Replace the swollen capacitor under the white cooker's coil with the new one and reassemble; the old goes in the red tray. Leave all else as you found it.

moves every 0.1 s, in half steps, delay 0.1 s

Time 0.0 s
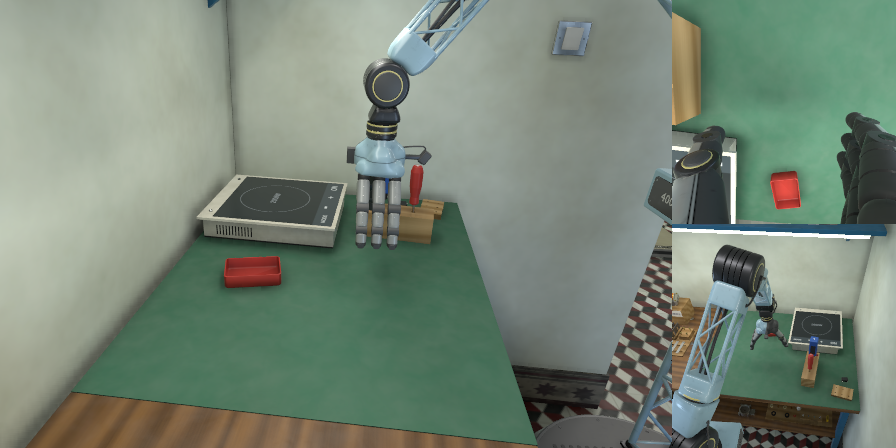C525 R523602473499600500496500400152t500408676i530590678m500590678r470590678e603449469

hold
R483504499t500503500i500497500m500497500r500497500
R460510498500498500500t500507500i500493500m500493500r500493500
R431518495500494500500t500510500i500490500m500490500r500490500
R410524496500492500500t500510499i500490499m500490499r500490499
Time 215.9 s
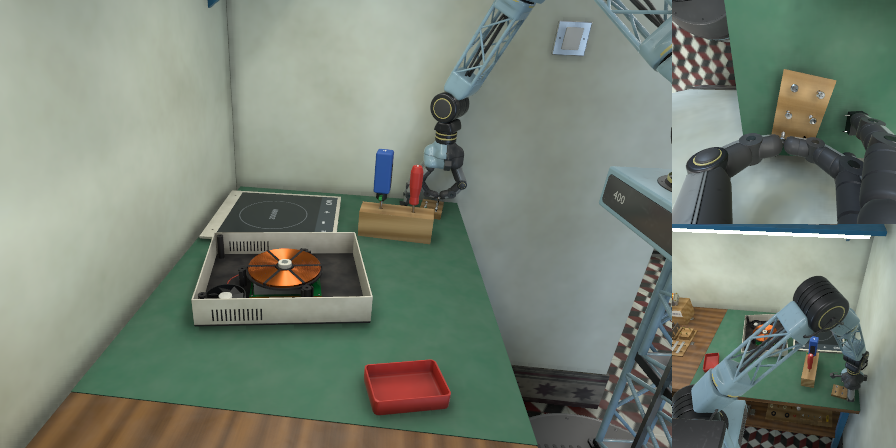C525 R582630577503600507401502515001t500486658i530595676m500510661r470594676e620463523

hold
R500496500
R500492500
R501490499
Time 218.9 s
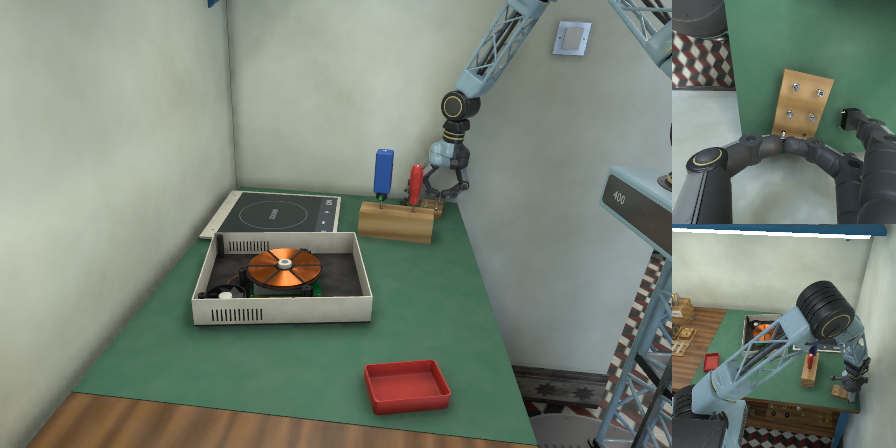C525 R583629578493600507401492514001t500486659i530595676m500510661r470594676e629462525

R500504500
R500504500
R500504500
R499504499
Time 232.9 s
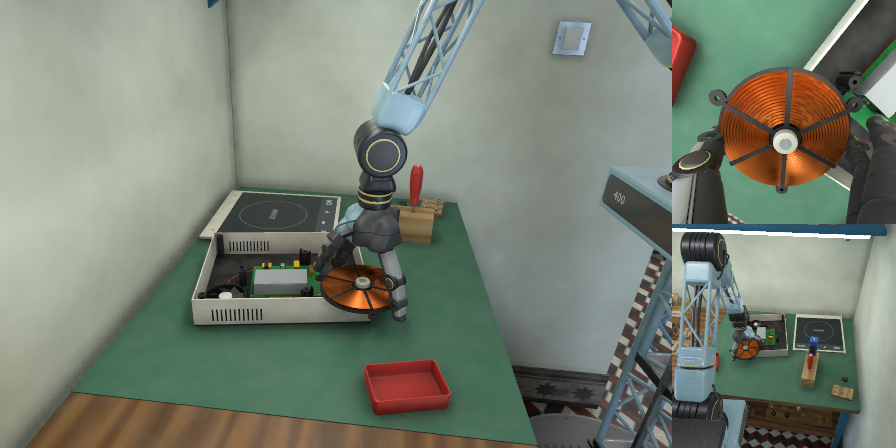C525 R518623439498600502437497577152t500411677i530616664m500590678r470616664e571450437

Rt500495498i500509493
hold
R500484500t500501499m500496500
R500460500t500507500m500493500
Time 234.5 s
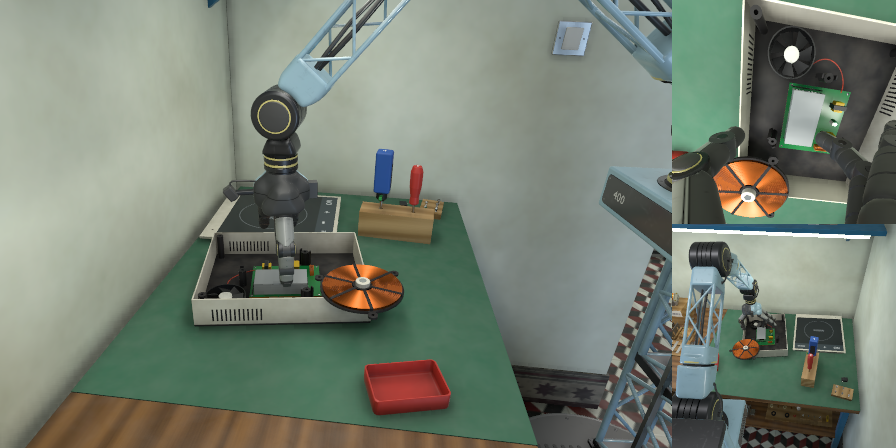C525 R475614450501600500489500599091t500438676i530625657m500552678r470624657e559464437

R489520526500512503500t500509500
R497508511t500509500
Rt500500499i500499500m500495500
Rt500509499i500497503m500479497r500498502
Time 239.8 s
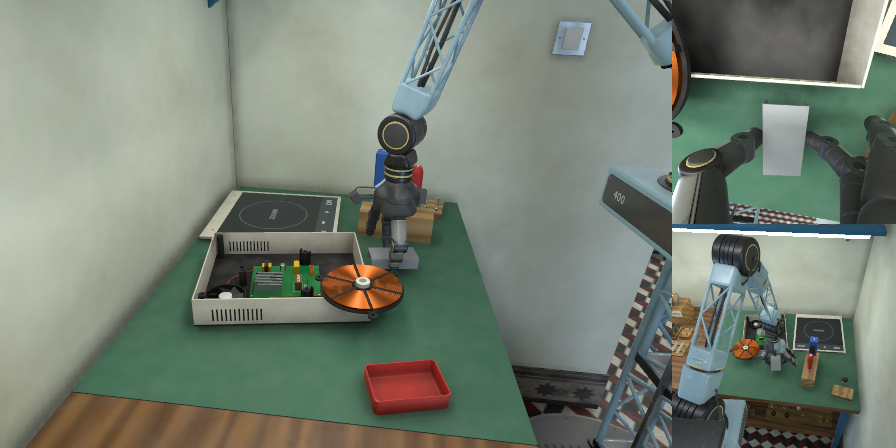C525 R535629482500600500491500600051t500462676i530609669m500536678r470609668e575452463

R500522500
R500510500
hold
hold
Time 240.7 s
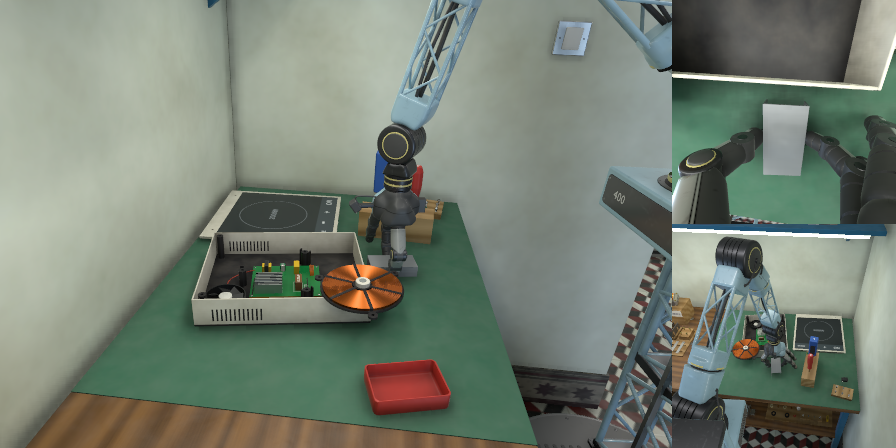C525 R535631482500600500492500600054t500460676i530609669m500538678r470609668e573454464

Rt500499500m500501500r500501500
Rt500497500m500503500
Rt500493500i500505497m500506500r500505497
Rt500493500i500510493m500507500r500509494
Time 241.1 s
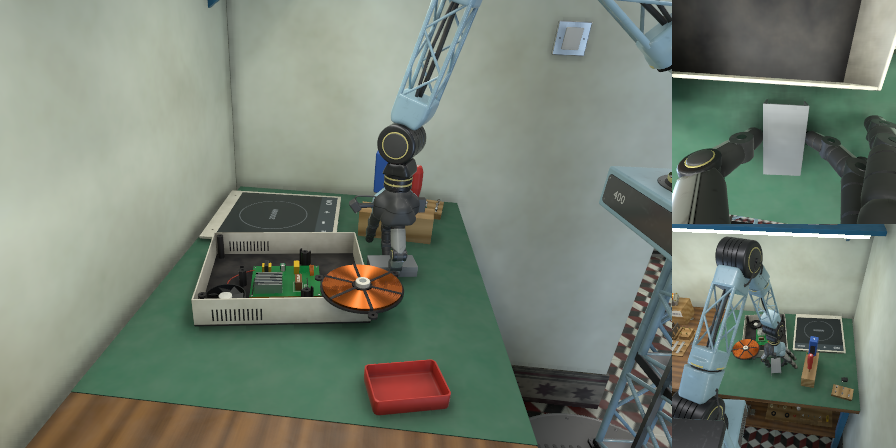C525 R535631482500600500492500600061t500457676i530612667m500541678r470612667e573454464

Rt500494500i500512491r500511492
Ri500510492r500509493
Ri500507494r500506495
Rr500504497
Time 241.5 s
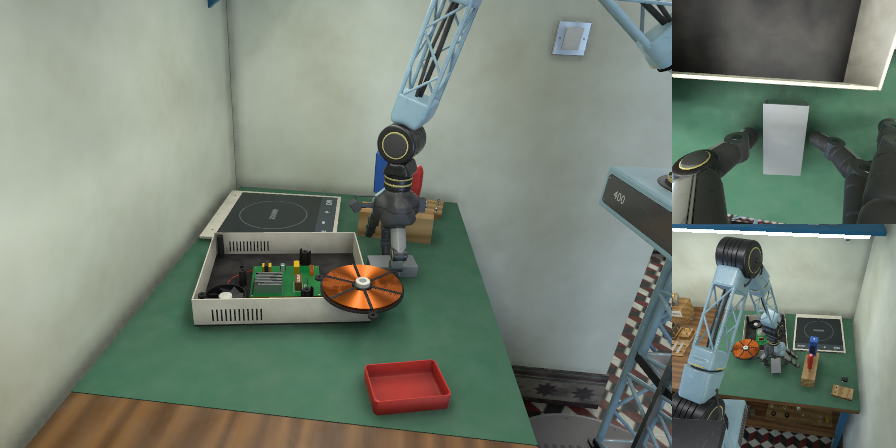C525 R535631482500600500492500600069t500453676i530622659m500545678r470622659e573454464

hold
Ri500501499r500501499
hold
R500496500
R499472499r500501499
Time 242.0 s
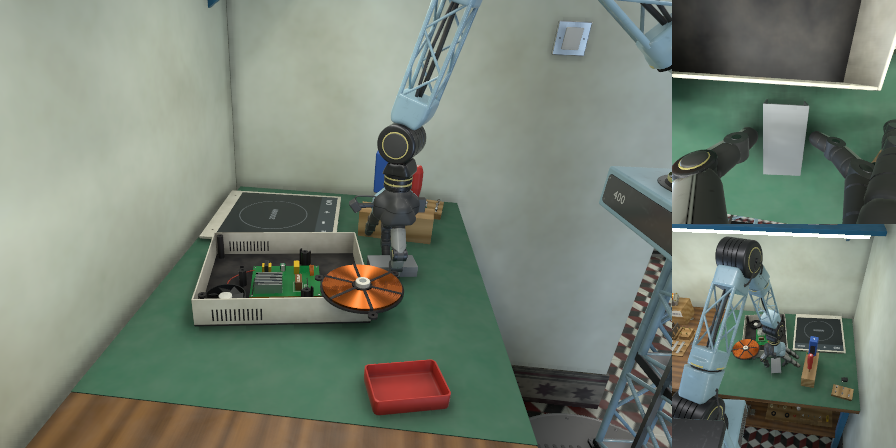C525 R535631482500600500492500600069t500452676i530624657m500545678r470624658e573454463

R494448500t500502500m500498500
R476438497500500497500t500505500m500495500
R452438495499500493500t500509500m500491500
R425434492501500489500t500511500m500489500
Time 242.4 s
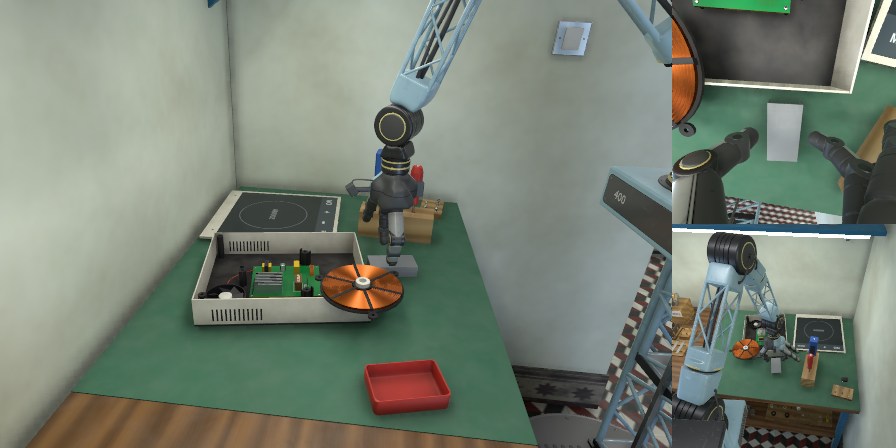C525 R528617482503600500492500600058t500458676i530624657m500539678r470624657e578447458

R413432490502500487500t500512500m500488500e491500460
R403436482502500487500t500502500m500496499
R401448476502500487500t500504499i500495505m500494498r500495505
R399474459502500487500t500502500i500501500m500497500r500501500
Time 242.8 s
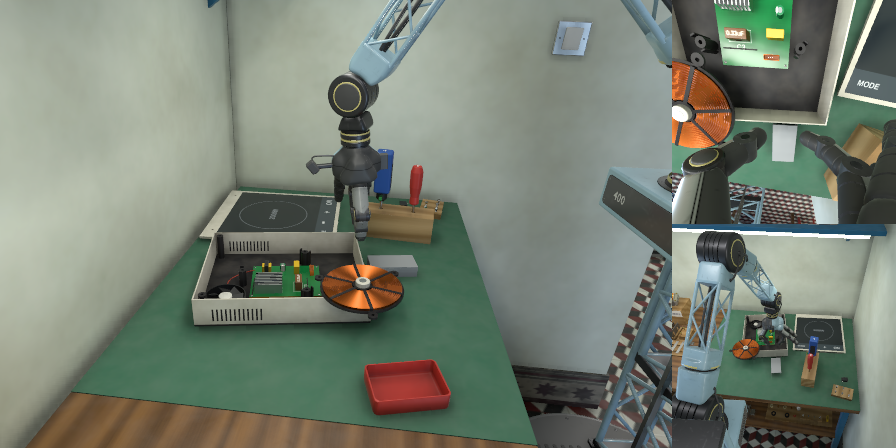C525 R510605478511599501492500600044t500464676i530624658m500531678r470624658e574449449

R402500443501500486500t500501500i500501499m500500501r500501499
R411526432501500486500t500503500i500500499m500496500r500500499
R424544428501500489500t500501500i500501499m500499500r500501499
R438550432500500492500
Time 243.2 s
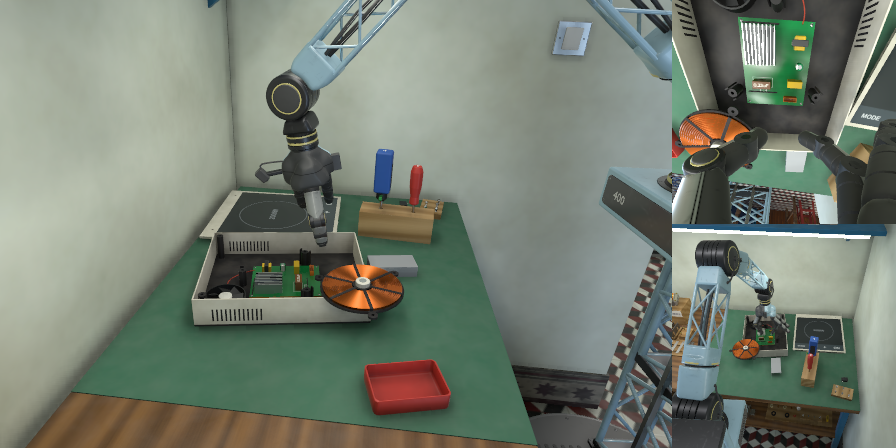C525 R491609464521598501492500600038t500467676i530620661m500528678r470620661e560464441

R452546441502500493500t500503499i500503498m500495499r500502498
R465536456500500494500t500501500i500503497m500501500r500503497
R476524470500500497500t500501500m500499500
R488512487t500502501i500502498m500503501r500505496
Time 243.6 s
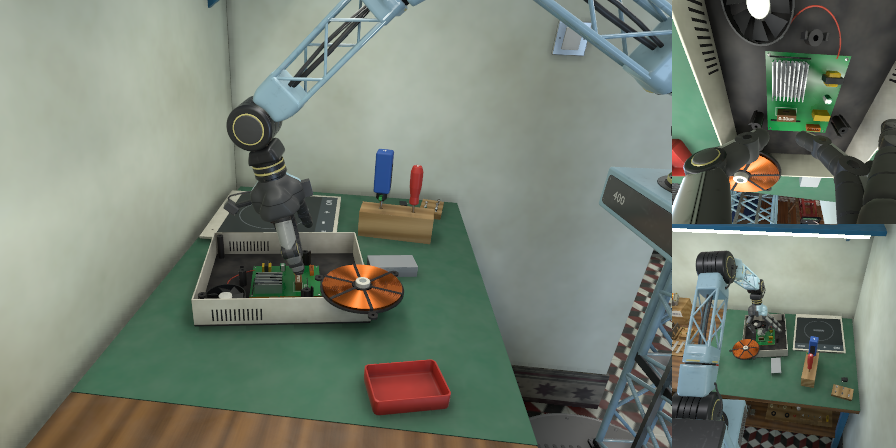C525 R482617454526597502492500600036t500468676i530623658m500527678r470620661e552475436

hold
Rt500501500m500501500
hold
R500502500
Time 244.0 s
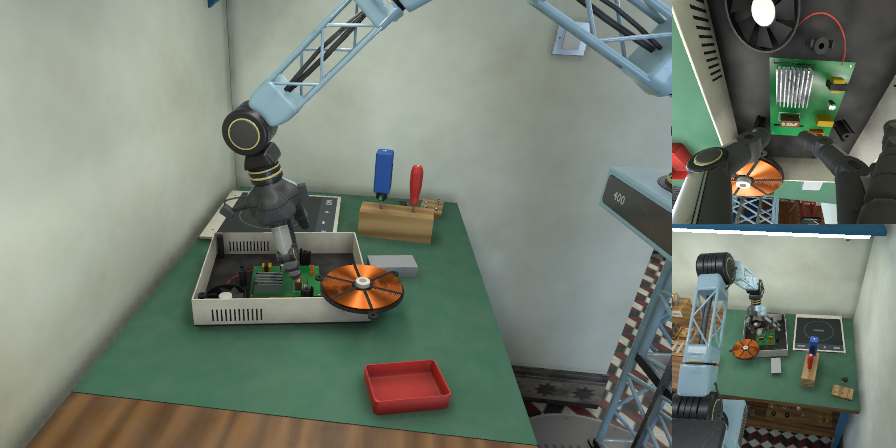C525 R482617453525597502492500600036t500469676i530624657m500528678r470625657e552476436

R501510501
R501520504m500501500
R500524503
R500524500t500498500m500502500
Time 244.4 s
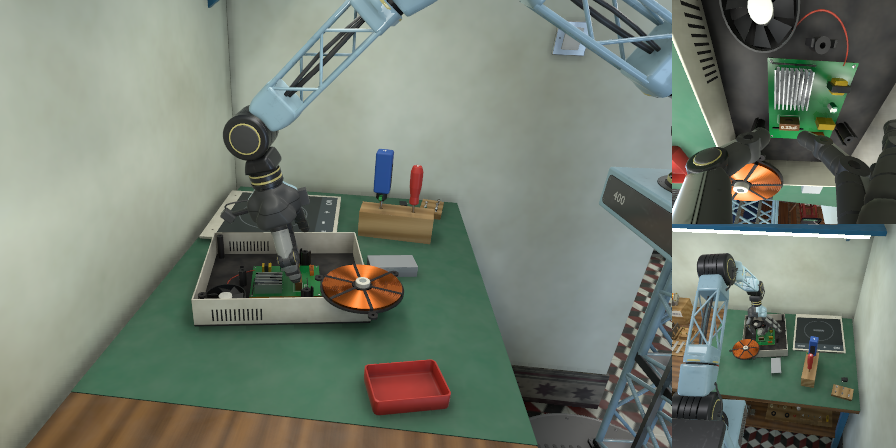C525 R482621454526597502492500600037t500469676i530624657m500529678r470625657e550478436

R503520500t500497500m500503500
R505516506
R508512509
R508512509
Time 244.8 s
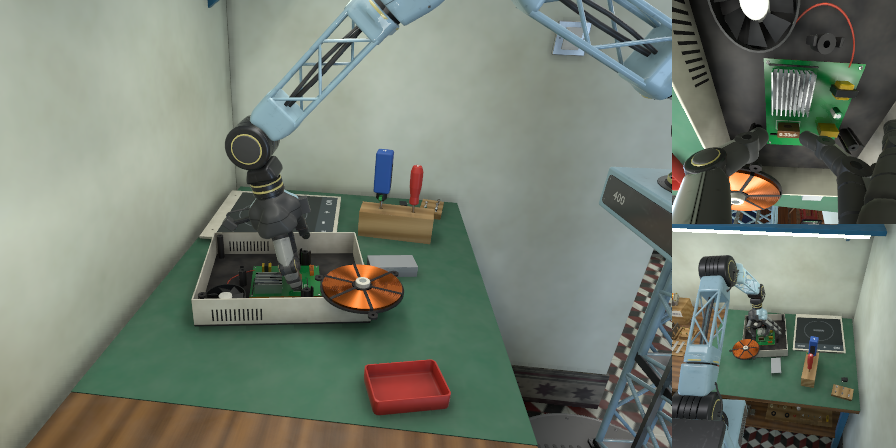C525 R483625455525597502492500600042t500466676i530624657m500532678r470625657e549480437

R507512507
R504512507
R501510504
R500510503
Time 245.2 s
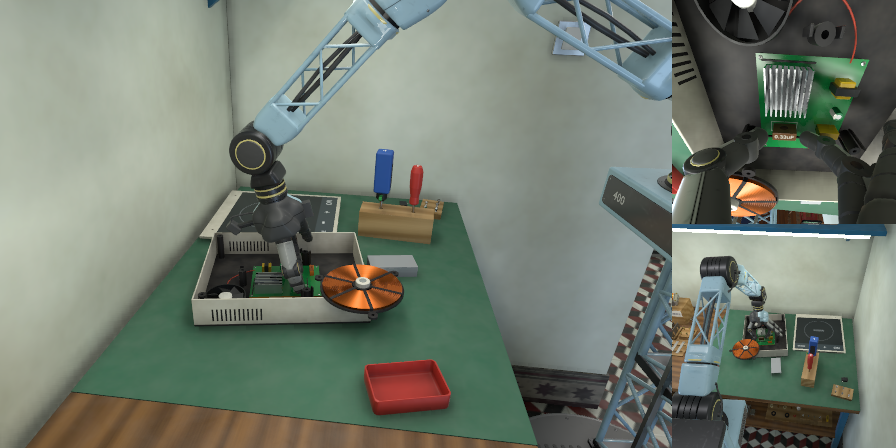C525 R484627456525597502492500600042t500466676i530624657m500532678r470625657e549481437

hold
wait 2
Rt500503500m500498501
Rt500505500m500496501
hold
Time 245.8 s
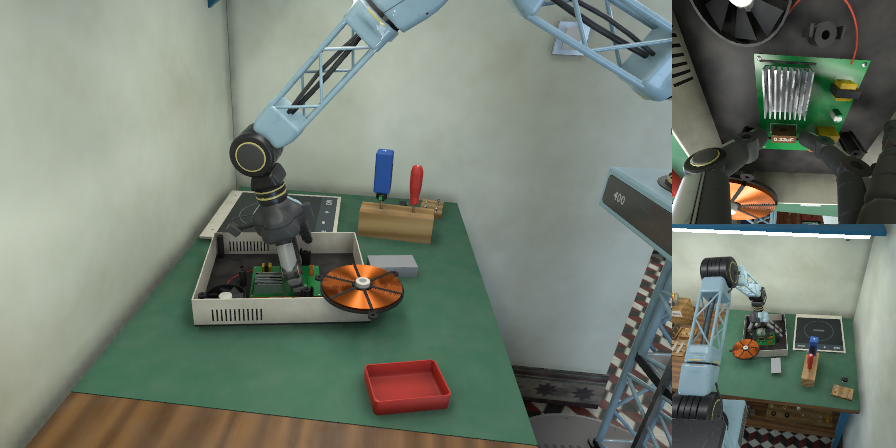C525 R484628456525597502492500600038t500467676i530624657m500529678r470625657e549481437

Rt500505500m500495500
Rt500505500m500495500
Rt500501500m500499500
Rt500502499i500498502m500495498r500497502
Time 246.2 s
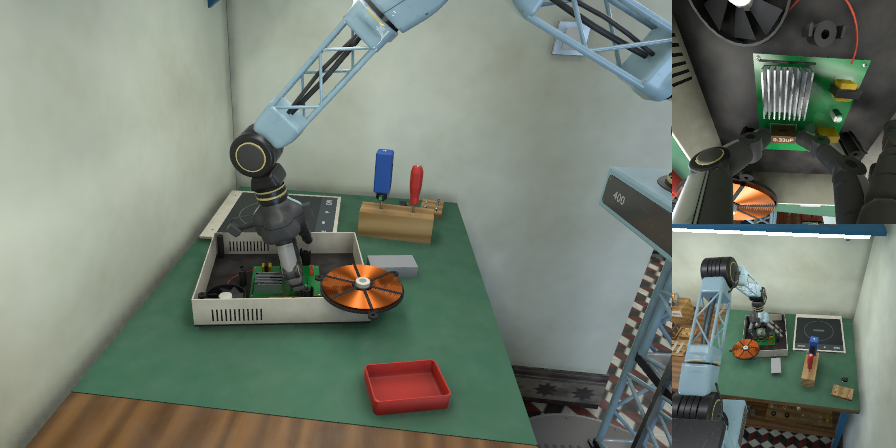C525 R484628456525597502492500600031t500471676i530624657m500525679r470625657e548481437

Ri500493506r500495505
Rt500504499m500494498r500493506
Ri500493505r500492506
Ri500494504
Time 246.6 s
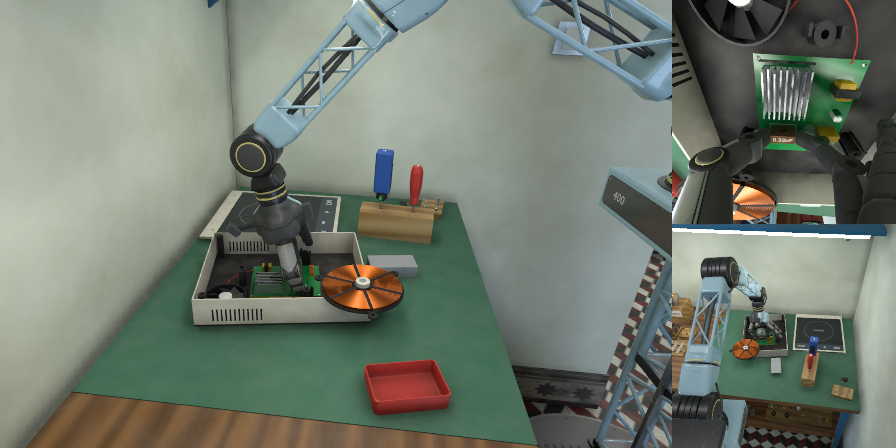C525 R484628456525597502492500600029t500471676i530617663m500524678r470618663e549481437

Ri500494504r500495504
Rr500496503
R500492500
R500476497
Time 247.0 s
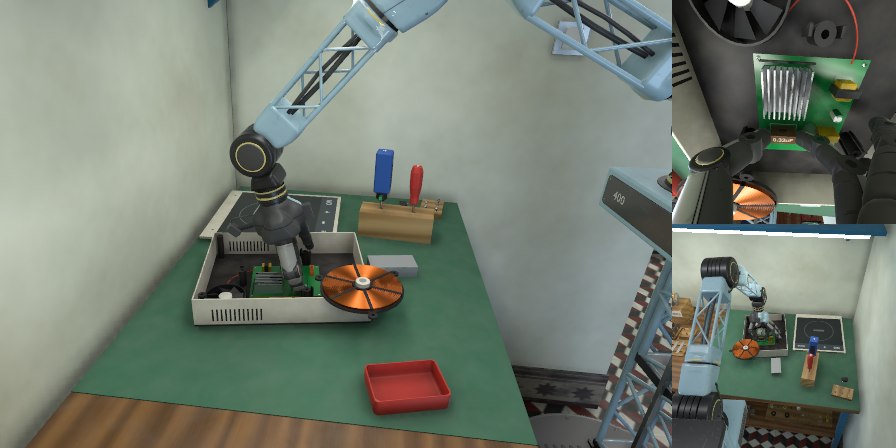C525 R484627456525597502492500600029t500472676i530612667m500524678r470612667e549481437

R500454492
R501434486
R507428472499492499500e529450490
R515430451499476499500i500499501m500495499r500499500e532446479
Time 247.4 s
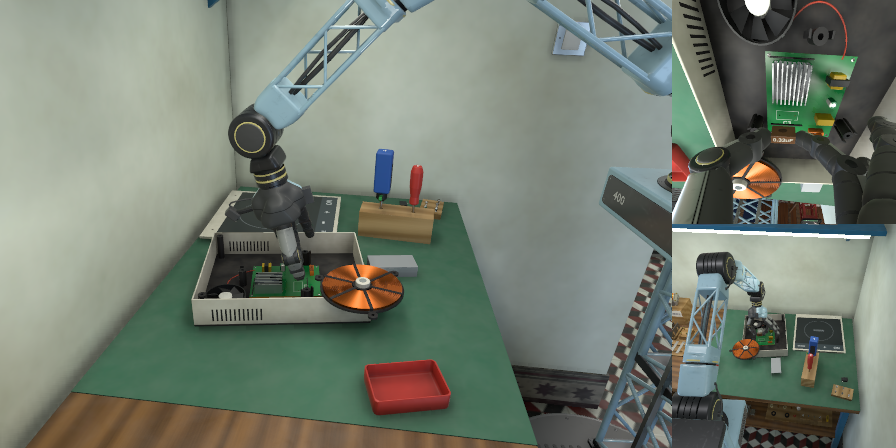C525 R485613452525597503487500599029t500472676i530612667m500524678r470611667e553472436

R522436426500460500500e537442461
R529442404501448499500
R535448393501440499500
R541454390499436499500
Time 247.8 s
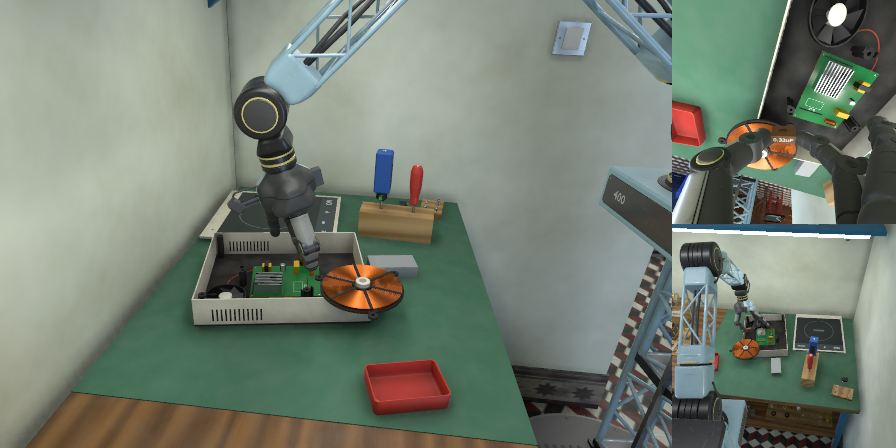C525 R490602434522597512454500589029t500472676i530611668m500524678r470610667e563459425

R550466391499434499500
R559484393500432500500
R570508399501432499500
R578530411500432497500
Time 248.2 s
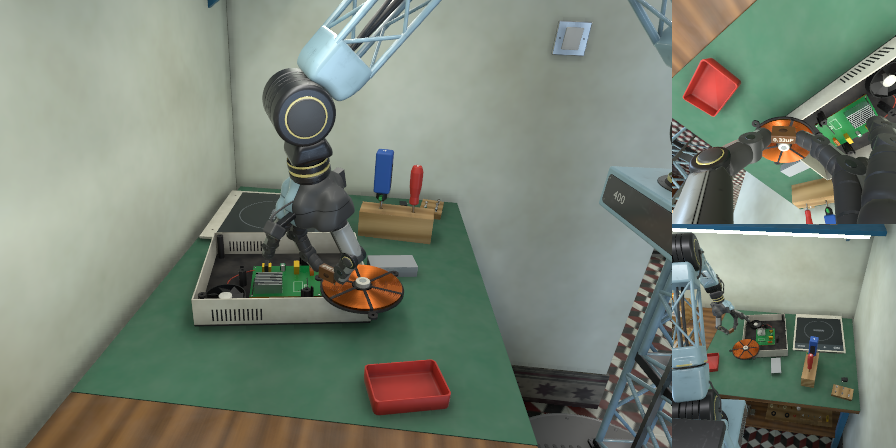C525 R503599411514597522416500555029t500472676i530611668m500524678r470610667e573449413

R582548421499434499500
R584560429500438500500
R583562436500442500500
R574558444499448499500e509504462
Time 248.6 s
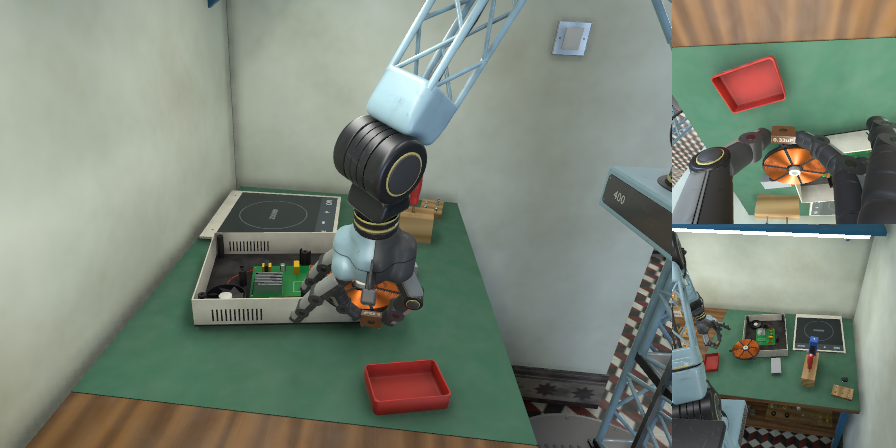C525 R521611394502597526400500509029t500472676i530611668m500524678r470610667e578448403

R560546456499460499500
R543532470497472500500
R525518480497484500500
R510506493500494500500
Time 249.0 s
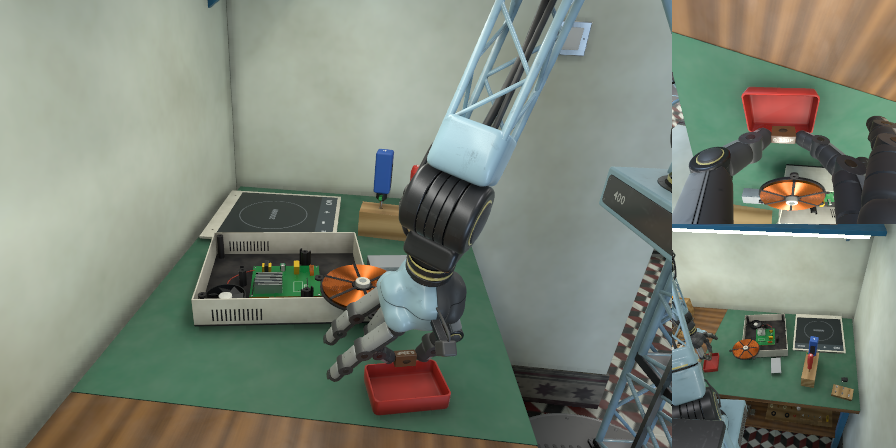C525 R531619387496597525401500485029t500472676i530611668m500524678r470610667e579449397

hold
hold
R500518503
R500534503
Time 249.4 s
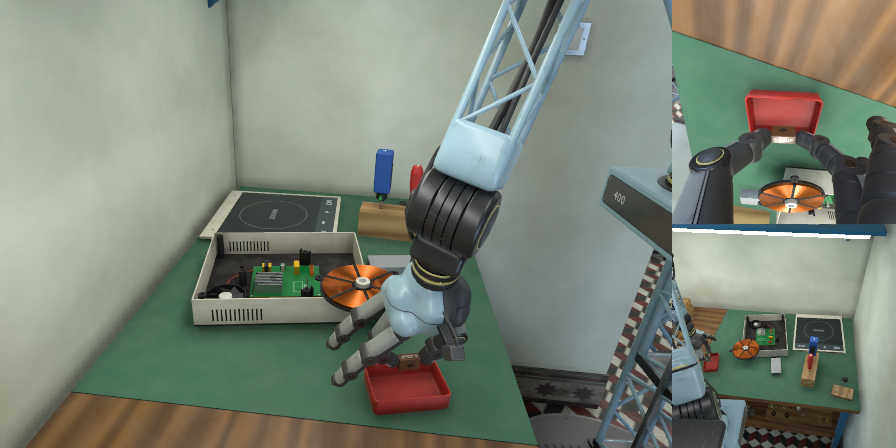C525 R531620387496597525401500485029t500472676i530611668m500524678r470610667e579450396

R500538503
R501532501
R500528500
R500526500
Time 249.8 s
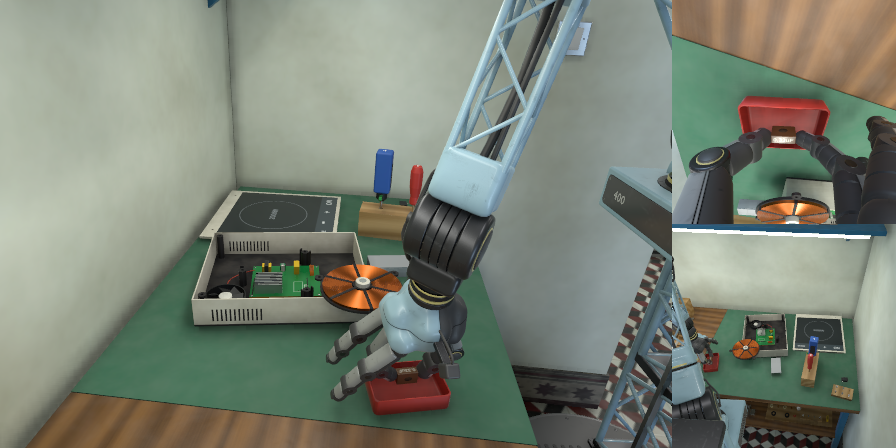C525 R531627387497597525401500486029t500472676i530611668m500524678r470610667e575455392

R500514500
hold
hold
R500500500
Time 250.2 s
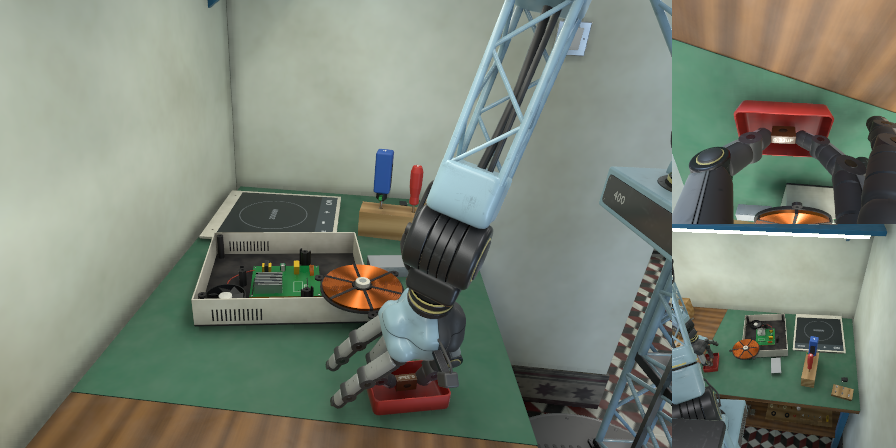C525 R531629387496597525401500486029t500472676i530611668m500524678r470610667e574456391

Rt500503499m500496499
Rt500501500m500499500
Rt500499500m500501500
hold
Rt500499500m500501500
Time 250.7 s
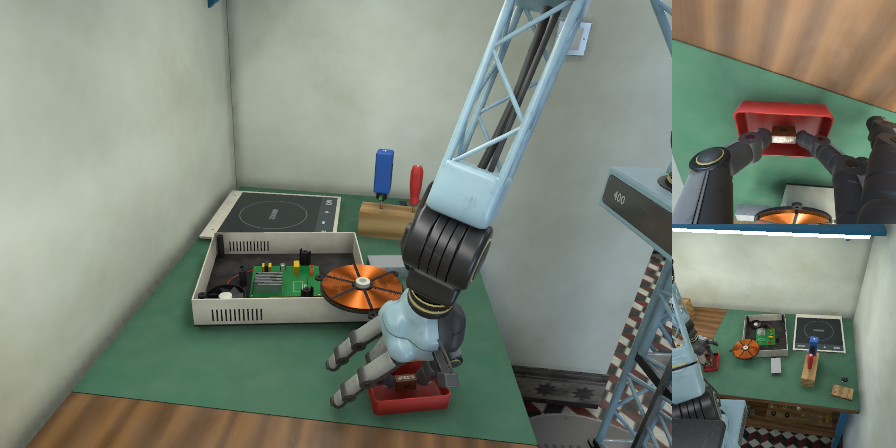C525 R531629387496597525401500486032t500471676i530611668m500526679r470610667e574456391

Rt500498500
Rt500497500m500503500
Rt500493500i500504497m500507500r500505497
Rt500495500i500509493r500509494
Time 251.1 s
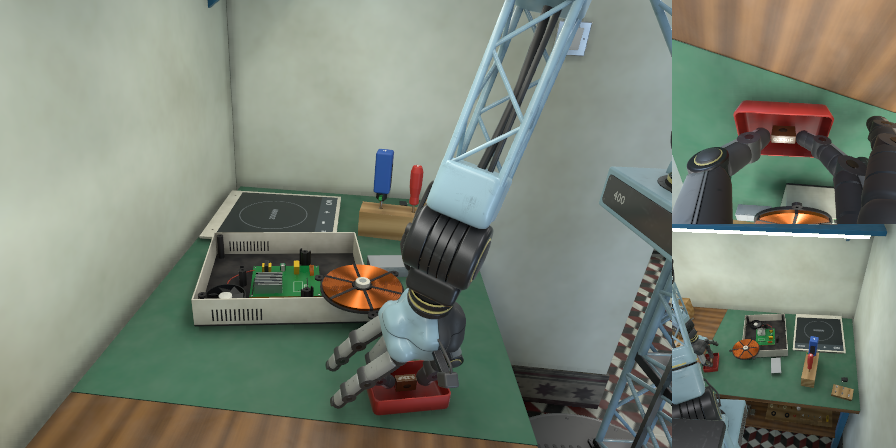C525 R531629387496597525401500486038t500468676i530611667m500529679r470611667e574456391

Ri500511492r500510493
Ri500509493r500509493
Ri500505495r500506495
Ri500502498
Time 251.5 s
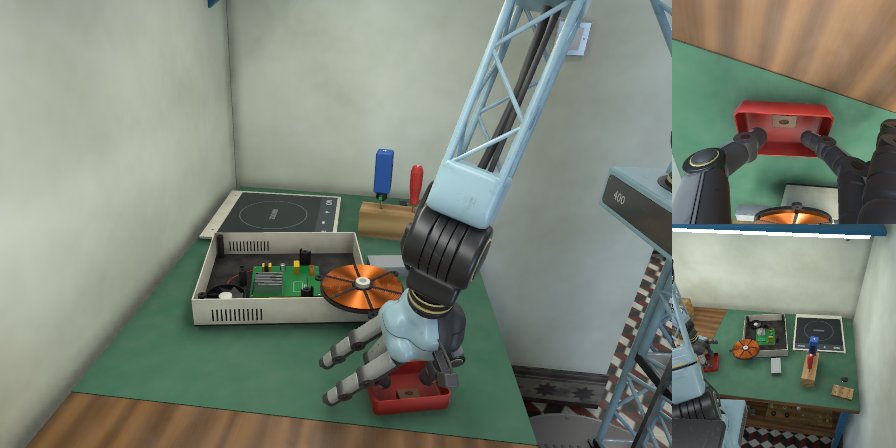C525 R531629387496597525401500486045t500465676i530622660m500533679r470622659e574456391

Ri500504496r500502498
Ri500503497
Ri500505496
R500496500
R500472503
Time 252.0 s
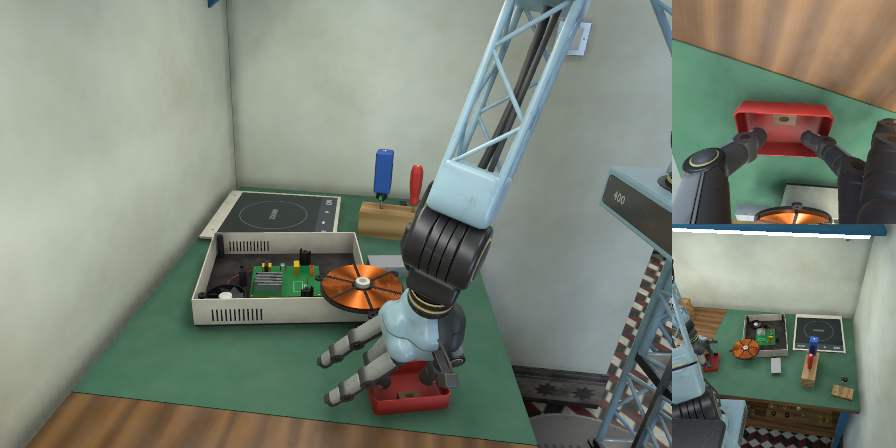C525 R531629387496597525401500486045t500465676i530621660m500533679r470624657e574456391

R503448506499498499500t500501500m500499500
R513444526497494500500
R524456551497490500500
R534466577496482498500
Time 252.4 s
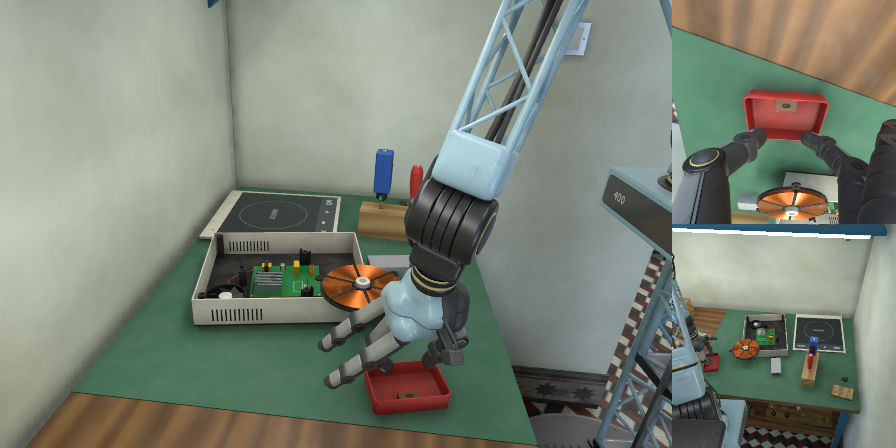C525 R533619393495597524402500481044t500465676i530623658m500532679r470624657e581446399

R545470597493478498500
R551472607492476497500e534452588
R551472607493476495500e535456592
R550472606493478495500e540460577
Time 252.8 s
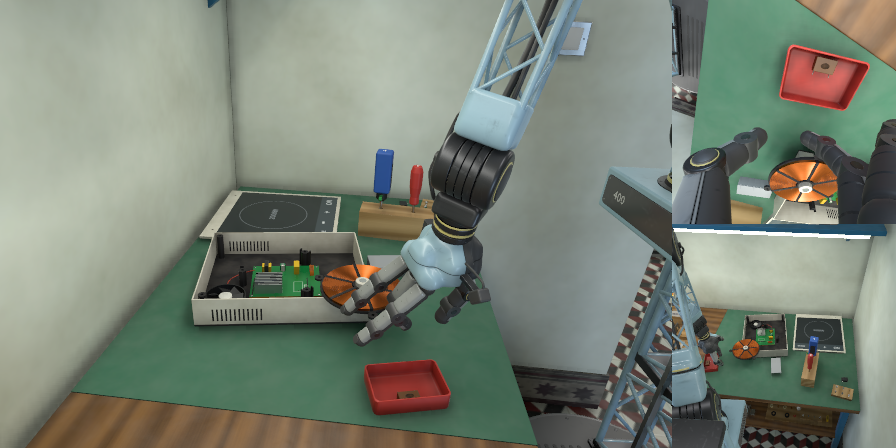C525 R542613412493598518406500466044t500465676i530623658m500532679r470624657e589436416

R550472603494478497500e545464562
R547474597494478497500e544470555
R542478591496480496500e542474556
R539478586496480496500e539478559
